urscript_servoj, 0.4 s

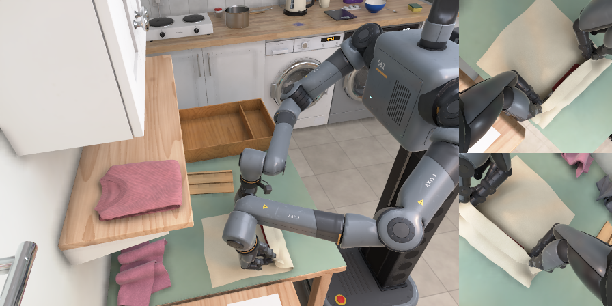R joints 47 16 -62 80 45 -85 60, 512 41 850, -53 -5 -84, 84 7 -54, 0, tips 16 38 125, 24 50 125, 6 49 125, -14 43 56. L joints 37 33 -36 73 62 -99 22, 519 211 858, -79 -2 -61, -60 19 77, 0, tips 17 -38 123, 24 -51 125, 6 -49 125, -14 -42 56. Torso joints 735. Base. Camera 681 720 1699, -9 -76 -64, -99 16 -5
servoj([0.8286, 0.2856, -1.0895, 1.3969, 0.7898, -1.4876, 1.0473]) # right
rq_move(255) # right
set_thumb([0.016, 0.038, 0.125]) # right
set_index([0.024, 0.050, 0.125]) # right
set_middle([0.006, 0.049, 0.125]) # right
set_ring([-0.014, 0.043, 0.056]) # right
servoj([0.6471, 0.5737, -0.6303, 1.2755, 1.0739, -1.7223, 0.3897]) # left
rq_move(255) # left
set_thumb([0.017, -0.038, 0.123]) # left
set_index([0.024, -0.051, 0.125]) # left
set_middle([0.006, -0.049, 0.125]) # left
set_ring([-0.014, -0.042, 0.056]) # left
set_torso([0.735])
set_base([0.000, 0.000, 0.0000])

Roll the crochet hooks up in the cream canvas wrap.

servoj([0.8485, 0.2677, -1.0810, 1.3536, 0.8138, -1.4938, 1.0263]) # right
set_thumb([0.020, 0.068, 0.112]) # right
set_index([0.023, 0.034, 0.118]) # right
set_middle([0.006, 0.036, 0.117]) # right
set_ring([-0.013, 0.042, 0.056]) # right
servoj([0.6318, 0.5830, -0.6260, 1.3036, 1.0561, -1.6910, 0.3901]) # left
rq_move(254) # left
set_thumb([0.020, -0.064, 0.112]) # left
set_index([0.023, -0.035, 0.118]) # left
set_middle([0.006, -0.037, 0.118]) # left
set_ring([-0.013, -0.042, 0.057]) # left
set_base([0.000, 0.000, 0.0004])
